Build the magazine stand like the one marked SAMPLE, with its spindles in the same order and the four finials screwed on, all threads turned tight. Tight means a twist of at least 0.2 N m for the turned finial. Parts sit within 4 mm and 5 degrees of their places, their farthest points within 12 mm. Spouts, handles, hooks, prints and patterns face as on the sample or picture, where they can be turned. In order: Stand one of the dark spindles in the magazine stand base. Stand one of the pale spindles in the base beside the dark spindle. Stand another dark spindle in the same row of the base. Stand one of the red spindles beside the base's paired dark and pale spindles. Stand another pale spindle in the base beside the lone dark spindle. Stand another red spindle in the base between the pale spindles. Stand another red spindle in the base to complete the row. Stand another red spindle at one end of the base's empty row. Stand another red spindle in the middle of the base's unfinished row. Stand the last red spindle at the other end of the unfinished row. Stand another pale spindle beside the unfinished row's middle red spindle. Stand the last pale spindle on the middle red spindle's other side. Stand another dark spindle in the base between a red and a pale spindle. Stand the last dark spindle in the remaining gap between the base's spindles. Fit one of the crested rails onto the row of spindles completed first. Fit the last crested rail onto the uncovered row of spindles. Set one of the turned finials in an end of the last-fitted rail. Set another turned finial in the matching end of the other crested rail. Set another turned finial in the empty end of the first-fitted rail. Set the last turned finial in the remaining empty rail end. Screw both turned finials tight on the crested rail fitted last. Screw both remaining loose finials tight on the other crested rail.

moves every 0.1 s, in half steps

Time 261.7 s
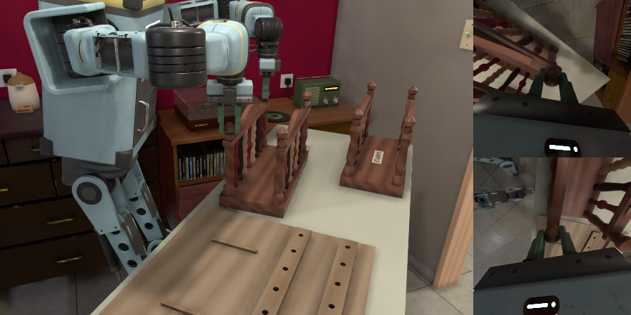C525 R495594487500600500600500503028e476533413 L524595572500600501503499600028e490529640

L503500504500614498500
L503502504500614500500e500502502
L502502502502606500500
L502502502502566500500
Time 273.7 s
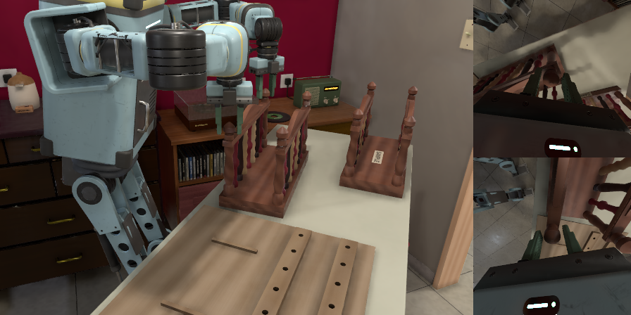C525 R495595487500600500600500504040e476534413 L524595573500600501582499558040e490531641

hold
L502502500
hold
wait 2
R500490500 L498492500
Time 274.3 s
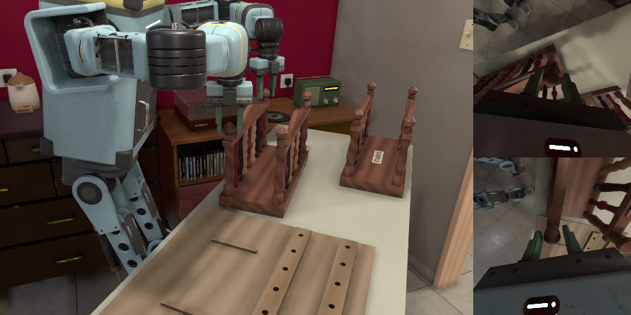C525 R495595487500600500600500504040e476534413 L525595573500600501582499558040e490531641

R500478500500496500500 L500480498500498500500e498484500
R504466499500478500500 L504466497500480500500e497476496
R507460496500456502500 L505462497500458500500e499476494
R511464496500432500500 L509466496500432500500e501480494
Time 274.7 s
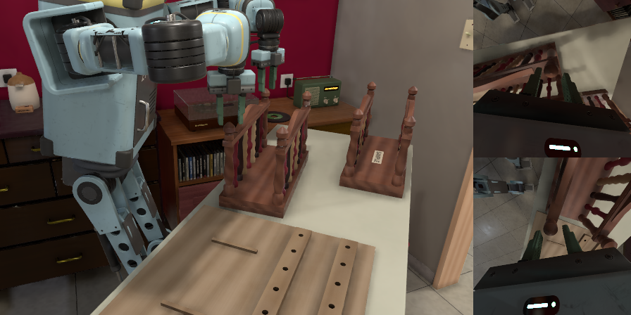C525 R495589487500600501598500520040e475531413 L525589572501600501572499569040e489527640

R513474495500412500506 L512478498498412502506e502484491
R517478494500398500500 L514478497498402502500e502484491
R519478494500392500500 L515478495500396500500e503482487
R519482494498392500500 L515484495500392502500e505486487
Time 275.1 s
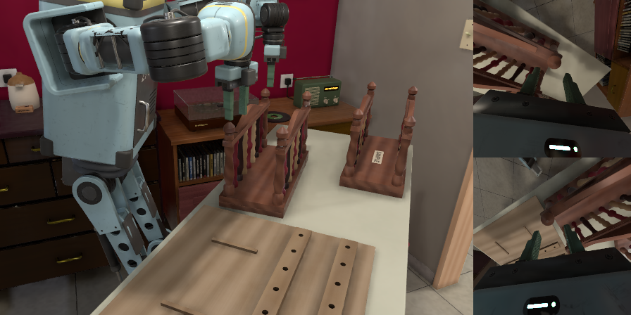C525 R499583485499600500553500585046e475530413 L528584571499600501500499600046e490523638

R519482494500392500500 L517484492500392500500e503484487
R521484494500390500500 L517486494500394500500e503484485
R521486492500390500500 L519484494500394500500e503482485
R523486493500390500500 L519486494500392502500e505484485
